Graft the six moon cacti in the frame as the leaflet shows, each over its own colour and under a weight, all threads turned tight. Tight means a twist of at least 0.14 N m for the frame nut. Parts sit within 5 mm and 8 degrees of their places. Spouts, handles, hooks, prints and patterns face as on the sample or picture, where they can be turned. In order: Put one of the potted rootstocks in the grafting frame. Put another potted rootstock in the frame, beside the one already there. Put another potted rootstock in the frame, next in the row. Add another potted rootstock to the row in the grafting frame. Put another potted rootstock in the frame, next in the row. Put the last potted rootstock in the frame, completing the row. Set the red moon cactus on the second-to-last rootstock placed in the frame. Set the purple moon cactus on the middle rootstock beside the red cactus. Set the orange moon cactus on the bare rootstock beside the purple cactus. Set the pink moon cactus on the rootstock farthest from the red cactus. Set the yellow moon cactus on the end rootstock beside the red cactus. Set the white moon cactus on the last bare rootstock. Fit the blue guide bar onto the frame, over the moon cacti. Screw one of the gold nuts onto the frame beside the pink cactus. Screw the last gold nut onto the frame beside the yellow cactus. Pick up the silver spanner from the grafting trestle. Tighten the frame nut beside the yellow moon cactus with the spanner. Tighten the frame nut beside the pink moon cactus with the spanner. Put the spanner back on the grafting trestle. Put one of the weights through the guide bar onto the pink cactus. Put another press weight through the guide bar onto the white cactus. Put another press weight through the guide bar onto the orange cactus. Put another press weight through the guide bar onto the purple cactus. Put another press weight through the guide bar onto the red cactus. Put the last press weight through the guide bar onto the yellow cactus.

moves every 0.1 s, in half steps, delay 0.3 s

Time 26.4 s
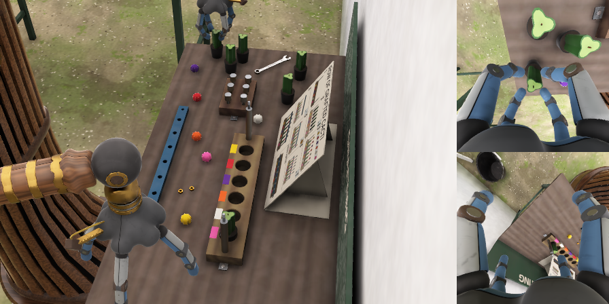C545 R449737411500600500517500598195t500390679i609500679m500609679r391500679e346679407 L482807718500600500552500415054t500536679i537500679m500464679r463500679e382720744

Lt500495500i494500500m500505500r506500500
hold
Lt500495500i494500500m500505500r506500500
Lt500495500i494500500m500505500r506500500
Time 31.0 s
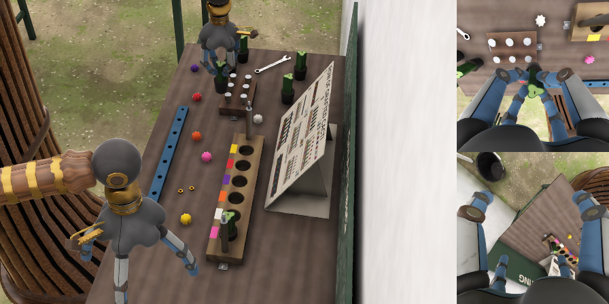C545 R449737411500600500517500598195t500390679i609500679m500609679r391500679e345679407 L488782628500600501555501416028t500523679i524501679m500476679r476500679e439716720

L504508394499498499500
L504508394e556516407
L504508394e550516404
L504508394e546510403
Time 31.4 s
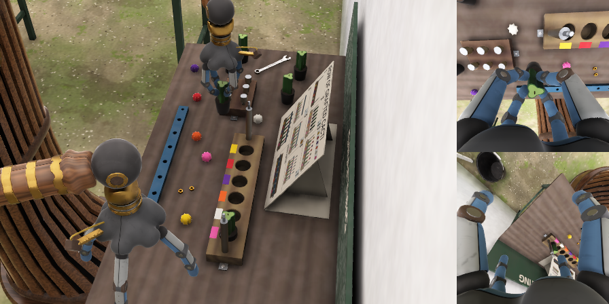C545 R449737411500600500517500598195t500390679i609500679m500609679r391500679e345679407 L489784604500600501555501416028t500523679i524501679m500476679r476500679e455719702

L506506395499498499500e541506398
L504506397
L503506395
L504506394
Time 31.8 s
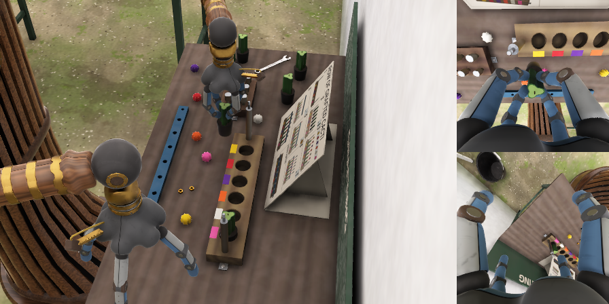C545 R449737411500600500517500598195t500390679i609500679m500609679r391500679e345679407 L491787580500600501556501417028t500523679i524501679m500476679r476500679e466721681

L507508394i492499496m499506497r508501496
L506508395499498499500
L506506395e506504395
L506506395
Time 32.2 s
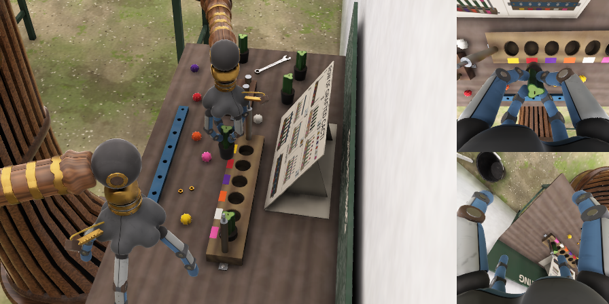C545 R449737411500600500517500598195t500390679i609500679m500609679r391500679e345679407 L492789556500600501556501417028t500523679i524501679m500476679r476500679e473721658

L504508397497500497500
L506508395
L506508401497498497500
L504510426
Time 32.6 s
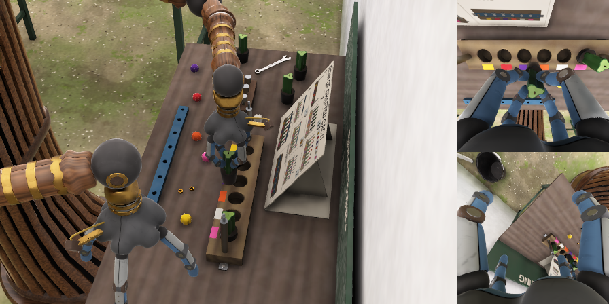C545 R449737411500600500517500598195t500390679i609500679m500609679r391500679e345679407 L494791532499600502557502418028t500523679i524500679m499476679r476501679e475721634

L502512455
L502506483
L501500499
Lt500495497i492501497m501507497r508500497
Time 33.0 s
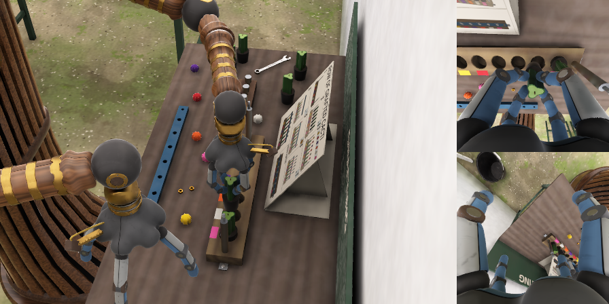C545 R449737411500600500517500598195t500390679i609500679m500609679r391500679e345679407 L495794510500600501558501419028t500523679i524500679m499476679r476501679e473719612

hold
hold
hold
L500516506
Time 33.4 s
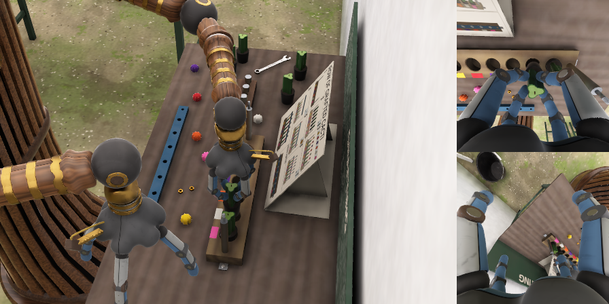C545 R449737411500600500517500598195t500390679i609500679m500609679r391500679e345679407 L496795508500600501558500419028t500523679i524500679m499476679r476501679e472719610

L502532510
L500540508499500501500
L499538504
L497532503
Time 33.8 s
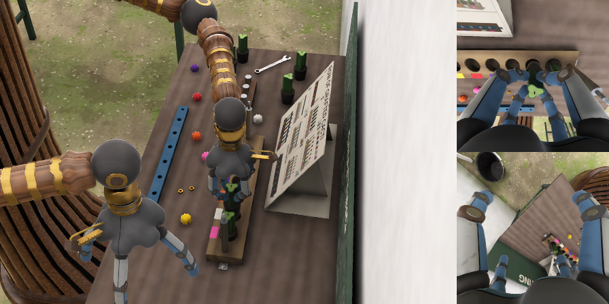C545 R449737411500600500517500598195t500390679i609500679m500609679r391500679e345679407 L496796508501600500558500418028t500523678i524500679m500476679r476501679e472719610

L497522503
Li492501496m499506497
L499500501
hold
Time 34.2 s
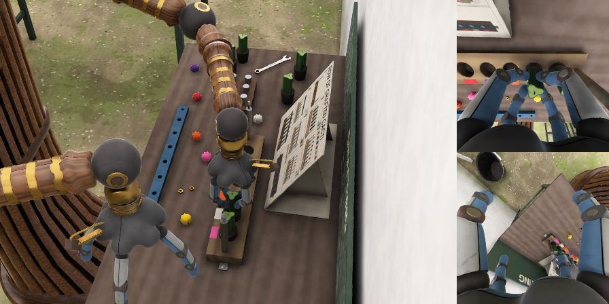C545 R449737411500600500517500598195t500390679i609500679m500609679r391500679e345679407 L496805509500600500558500419027t500523678i524500679m501476679r476501679e471724610

hold
Lt500496498i494501497m499504498r507499497
Lt500499499i498500499m500501499r502500499
Lt500501500i501500500m500499500r499500500
Lt500501500i501500500m500499500r499500500
Lt500502500i502500500m500498500r498500500
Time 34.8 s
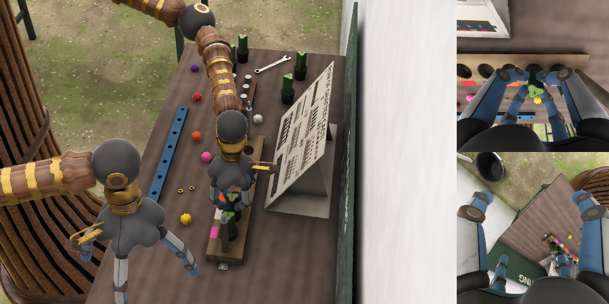C545 R449737411500600500517500598195t500390679i609500679m500609679r391500679e345679407 L496806509500600500558500418029t500524678i524500679m501476679r476500679e471724610

Lt500503500i502500500m500498500r498500500
Lt500506500i507500500m500494500r493500500
Lt500507500i508500499m500492500r492500499
hold
Li504500500
hold
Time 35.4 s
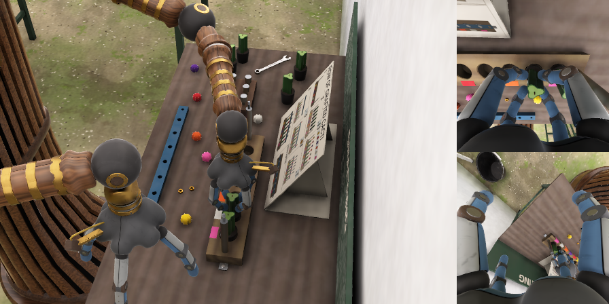C545 R449737411500600500517500598195t500390679i609500679m500609679r391500679e345679407 L496807508500600500558500418038t500529679i529500679m501472679r471500679e471724610

hold
Lt500501500
hold
hold
L499498504
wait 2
L497498503
hold
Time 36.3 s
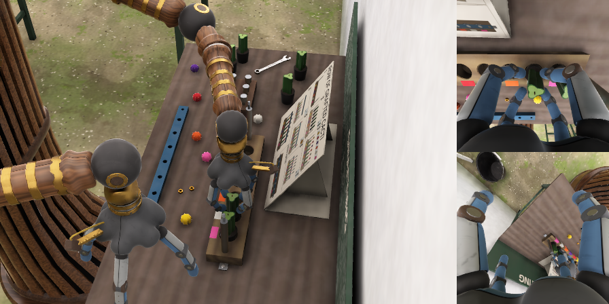C545 R449737411500600500517500598195t500390679i609500679m500609679r391500679e345679407 L496807509500600500558500418048t500534678i534500679m501466679r466500678e471724610

L497488503t500503500i503500500m499497500r497500500
L497470503
L500446508
L505426518e512474511
L514426541
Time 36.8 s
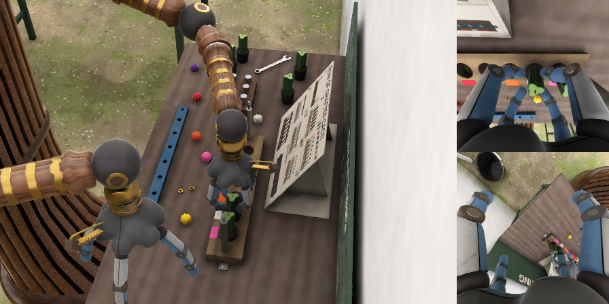C545 R449737411500600500517500598195t500390679i609500679m500609679r391500679e345679407 L496805509500600500558500418051t500536678i535500679m500465679r465500678e471724610

L524446570
L534468593
L537478601501498501500
L535480602
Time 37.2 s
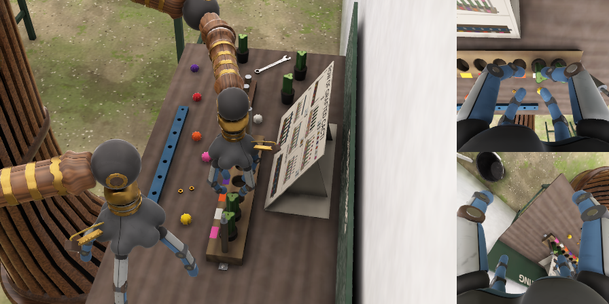C545 R449737411500600500517500598195t500390679i609500679m500609679r391500679e345679407 L499790517500600500558499418054t500537679i537500679m500464679r463500679e475718620

L535480602e501500581
L537482601
L537482601
L537480601500498500500
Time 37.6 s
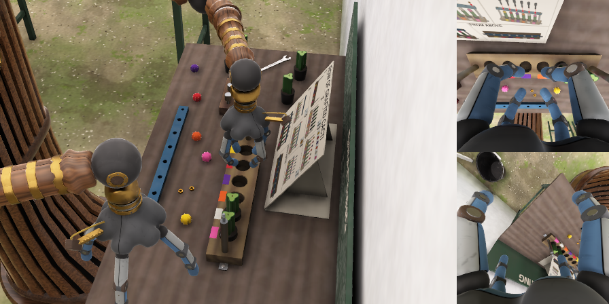C545 R449737411500600500517500598195t500390679i609500679m500609679r391500679e345679407 L506786536500600500559500419054t500537679i537500679m500464679r463500679e477716635

L537480601
L535484602
L535486602
L538490602501498501500e485496560
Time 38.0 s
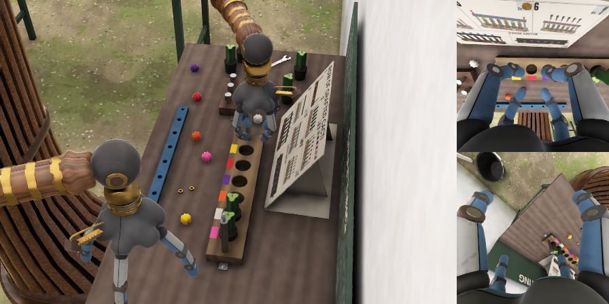C545 R449737411500600500517500598195t500390679i609500679m500609679r391500679e345679407 L515782558500600499559499419054t500537679i537500679m500464679r463500679e476715654

L538498602e483504553
L537508601
L537510601
L535512602
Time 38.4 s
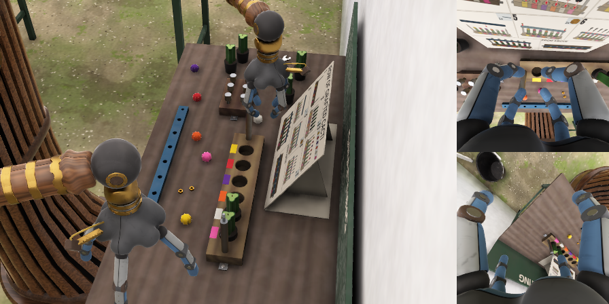C545 R449737411500600500517500598195t500390679i609500679m500609679r391500679e345679407 L523780581500600499560500420054t500537679i537500679m500464679r463500679e472714670

L535512602501498499500
L538512602
L538512602e480504536
L535512602e480506533
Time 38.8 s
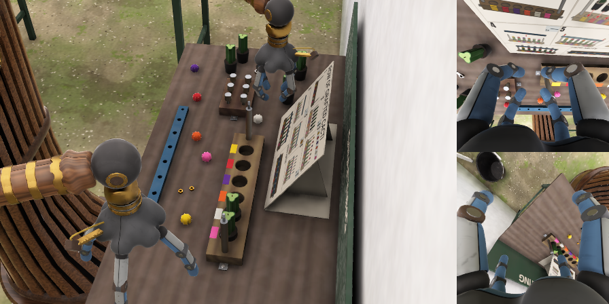C545 R449737411500600500517500598195t500390679i609500679m500609679r391500679e345679407 L532783605500600500560500420054t500537679i537500679m500464679r463500679e466714686

L535512602e482500530
L537512601500498500500e485498524
L537512601e488500519
L537512601
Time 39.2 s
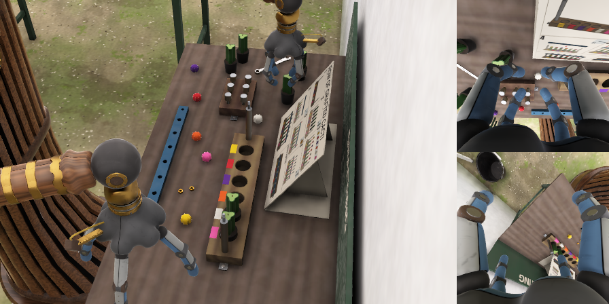C545 R449737411500600500517500598195t500390679i609500679m500609679r391500679e345679407 L540785625500600500560500420054t500537679i537500679m500464679r463500679e462714693

L535512602
L535512602501498499500
L537512601
L536512598
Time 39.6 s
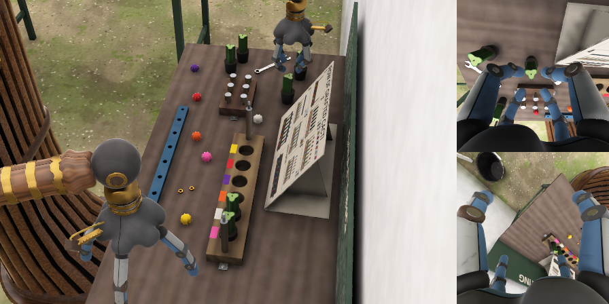C545 R449737411500600500517500598195t500390679i609500679m500609679r391500679e345679407 L548789647499600499561500421054t500537679i537500679m500464679r463500679e458714699

L535514597
L529516583
L518516559
L509512531501498499500
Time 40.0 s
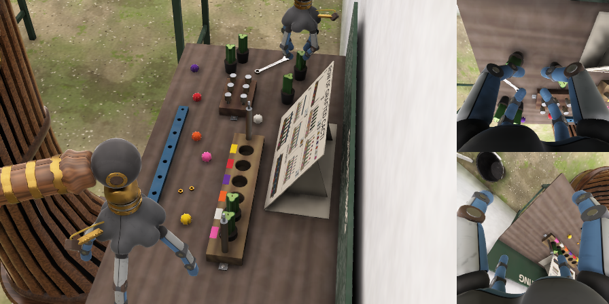C545 R449737411500600500517500598195t500390679i609500679m500609679r391500679e345679407 L557792669499600499562500421054t500537679i537500679m500464679r463500679e457712701

L503506511
L499500501
hold
hold
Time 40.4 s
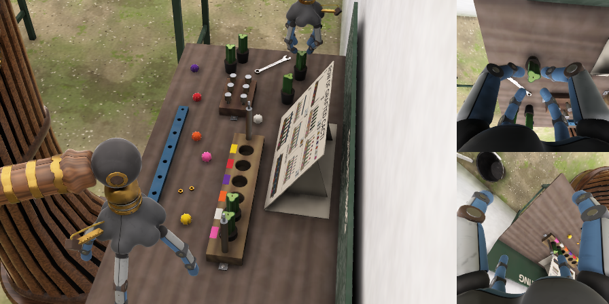C545 R449737411500600500517500598195t500390679i609500679m500609679r391500679e345679407 L561795680499600499562500422054t500537679i537500679m500464679r463500679e458712699

hold
hold
L497500500
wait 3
L497524500
